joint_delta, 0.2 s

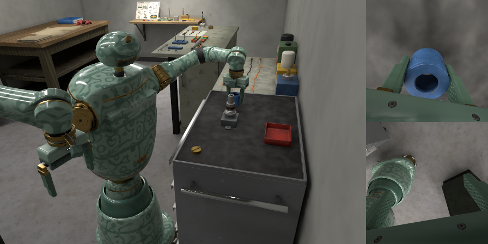R joints 35 131 -11 122 164 -106 52, 308 -416 152, -4 -1 -100, 0 -100 1, 110. L joints 147 81 -123 114 -121 123 -99, 410 421 58, 0 0 -100, 100 3 0, 53. Torso joints 255. Base. Camera 879 -722 628, -49 72 -49, 84 54 -4

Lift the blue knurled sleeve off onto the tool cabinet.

R500500499500499500500500 L482520489507492470420490 B500500500
